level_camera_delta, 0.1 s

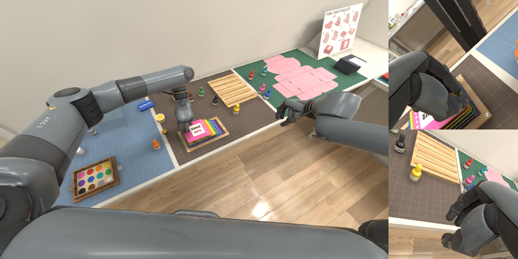R 367 485 376, -1 100 0, -1 0 100, 21, tips 17 28 123, 25 66 125, 6 66 124, -13 40 67. L -53 559 394, 0 100 -4, -30 4 95, 8, tips 28 -38 121, 25 -59 122, 6 -65 124, -14 -43 56. Base. Head 4 56. Camera 639, 0 83 56, 100 0 0

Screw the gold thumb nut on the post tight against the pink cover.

R501501501500500500501t500500500i500500500m500501500r500500500 L507499502500534500492t493492497i500501500m500508497r500500500
